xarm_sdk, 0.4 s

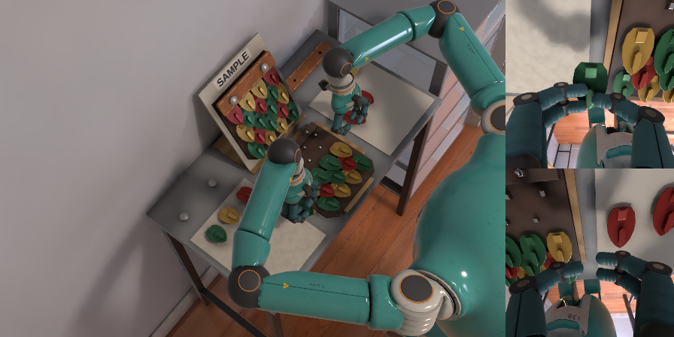R 442 -166 68, -23 4 -97, -14 -99 0, 15, tips 0 -16 129, 12 15 131, -12 15 131. L 423 101 67, -24 3 -97, -12 -99 0, 5, tips 0 11 129, 12 -11 130, -12 -11 130. Base. Camera 72 649 1546, 32 -35 -88, -84 -54 -9
right.set_servo_cartesian([442.3, -165.8, 68.4, -179.9, 13.7, -8.1])
right.set_gripper_position(99)
right.move_thumb(0.0, -16.5, 129.0)
right.move_index(11.5, 15.4, 130.6)
right.move_middle(-11.5, 15.3, 130.6)
left.set_servo_cartesian([423.1, 101.0, 66.6, 179.9, 13.9, -7.2])
left.set_gripper_position(30)
left.move_thumb(0.0, 11.0, 128.7)
left.move_index(11.5, -10.7, 130.2)
left.move_middle(-11.5, -10.6, 130.0)
base.move(0.0, 0.0, 0.0)

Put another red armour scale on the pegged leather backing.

right.set_servo_cartesian([461.1, -265.9, 55.1, -179.7, 13.7, -11.8])
right.move_thumb(0.0, -16.7, 129.3)
right.move_index(11.5, 14.7, 130.7)
right.move_middle(-11.5, 14.6, 130.7)
left.set_servo_cartesian([464.2, 22.3, 63.7, 180.1, 13.9, -6.9])
left.set_gripper_position(0)
left.move_thumb(0.0, -0.4, 120.8)
left.move_index(11.5, 0.2, 124.1)
left.move_middle(-11.5, -0.6, 124.9)
